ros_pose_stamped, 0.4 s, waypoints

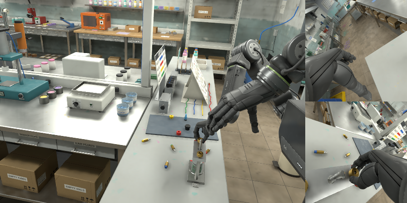R 449 -132 142, 0 -1 -100, 55 -84 1, 16, tips 11 27 103, 21 56 105, 5 57 105, -9 36 47, -18 35 43. L 487 301 454, 0 0 -100, -100 0 0, 81, tips 13 10 103, 18 -89 104, 3 -90 105, -11 -90 102, -24 -88 86. Base. Camera 665 771 719, 0 -91 -41, -100 -3 5
right_pose: {position: {x: 0.4493, y: -0.1321, z: 0.1420}, orientation: {x: 0.958, y: 0.287, z: 0.000, w: 0.004}}
right_gripper: {position: 0.0164}
right_thumb: {thumb_x: 0.0113, thumb_y: 0.0273, thumb_z: 0.1031}
right_index: {index_x: 0.0210, index_y: 0.0556, index_z: 0.1048}
right_middle: {middle_x: 0.0051, middle_y: 0.0570, middle_z: 0.1049}
right_ring: {ring_x: -0.0088, ring_y: 0.0357, ring_z: 0.0468}
right_little: {little_x: -0.0182, little_y: 0.0350, little_z: 0.0427}
left_pose: {position: {x: 0.4868, y: 0.3012, z: 0.4545}, orientation: {x: 0.707, y: -0.707, z: -0.001, w: 0.001}}
left_gripper: {position: 0.0806}
left_thumb: {thumb_x: 0.0126, thumb_y: 0.0104, thumb_z: 0.1033}
left_index: {index_x: 0.0177, index_y: -0.0890, index_z: 0.1043}
left_middle: {middle_x: 0.0033, middle_y: -0.0895, middle_z: 0.1052}
left_ring: {ring_x: -0.0105, ring_y: -0.0901, ring_z: 0.1021}
left_little: {little_x: -0.0237, little_y: -0.0879, little_z: 0.0857}
base: {forward: 0.0000, left: 0.0000, turn_left: 0.000}

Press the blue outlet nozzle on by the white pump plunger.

right_pose: {position: {x: 0.4472, y: -0.1336, z: 0.1420}, orientation: {x: 0.856, y: 0.517, z: -0.002, w: 0.002}}
right_gripper: {position: 0.0216}
right_thumb: {thumb_x: 0.0102, thumb_y: 0.0247, thumb_z: 0.1035}
right_index: {index_x: 0.0210, index_y: 0.0579, index_z: 0.1050}
right_middle: {middle_x: 0.0056, middle_y: 0.0595, middle_z: 0.1051}
right_ring: {ring_x: -0.0090, ring_y: 0.0359, ring_z: 0.0465}
right_little: {little_x: -0.0176, little_y: 0.0342, little_z: 0.0433}
left_pose: {position: {x: 0.4858, y: 0.3009, z: 0.4549}, orientation: {x: 0.707, y: -0.707, z: -0.001, w: 0.001}}
base: {forward: 0.0001, left: -0.0001, turn_left: 0.000}
